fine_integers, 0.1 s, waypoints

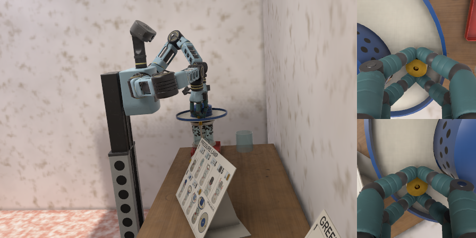R 340 -152 1086, 1 18 -98, 59 79 15, 0, tips 19 -5 130, 19 7 131, -19 6 131, -19 -6 131. L 358 46 1085, -2 -18 -98, 18 97 -18, 0, tips 19 6 131, 19 -7 131, -19 -7 131, -19 6 130. Base. Camera 342 -1699 1414, -7 97 -21, 99 5 -9
34000,-15165,108570,-9646,-29297,-2724,0,1894,-543,13040,1857,728,13131,-1857,627,13097,-1857,-649,13068,35800,4590,108523,2891,31144,-2882,0,1893,644,13074,1857,-665,13102,-1857,-681,13107,-1857,595,13047,0,0,0

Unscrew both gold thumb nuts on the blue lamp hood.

33921,-15222,109014,-13355,-27574,-2689,1084,1894,-1443,13140,1857,1428,13131,-1857,1427,13097,-1857,-1449,13068,35722,4530,108983,6945,30226,-2760,1151,1893,1444,13074,1857,-1465,13102,-1857,-1481,13107,-1857,1495,13047,54,-50,-3
